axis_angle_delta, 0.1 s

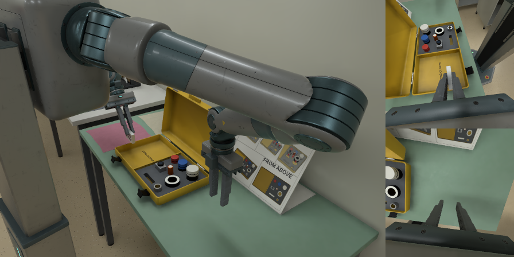R 298 -362 136, -1 0 -100, -18 -98 0, 41. L 359 196 116, -11 -56 -82, -98 19 0, 13. Base. Camera -258 -808 743, 62 63 -47, 71 -70 1

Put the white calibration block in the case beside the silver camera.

right position: 0.0 0.0 0.0
left position: -2.8 -5.2 -0.3; rotation: 0.29 0.10 0.95 0.4; gripper: 0.0
base: 0.0 0.0 0.0
